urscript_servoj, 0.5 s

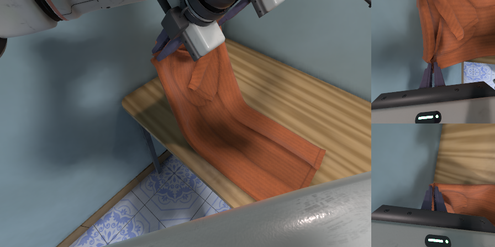R joints 88 53 -70 87 -93 68 -89, 644 -247 1079, 55 35 -76, -64 -40 -65, 7. L joints 104 -12 -88 74 65 -111 21, 520 -53 1080, 56 35 -75, -64 -40 -66, 7. Torso joints 358. Base. Head -14 54. Camera 140 -18 1316, 56 -14 -81, -25 -97 0
servoj([1.5361, 0.9195, -1.2218, 1.5109, -1.6254, 1.1822, -1.5514]) # right
rq_move(241) # right
servoj([1.8101, -0.2130, -1.5294, 1.2946, 1.1314, -1.9348, 0.3642]) # left
rq_move(241) # left
set_torso([0.358])
set_base([0.000, 0.000, 0.0000])
set_head([-0.2492, 0.9495])

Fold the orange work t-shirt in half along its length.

servoj([1.5392, 0.7942, -1.2250, 1.4314, -1.6307, 1.1706, -1.5812]) # right
rq_move(242) # right
servoj([1.7978, -0.1219, -1.5267, 1.3781, 1.1344, -1.9842, 0.4160]) # left
rq_move(242) # left
set_base([0.000, 0.000, -0.0804])
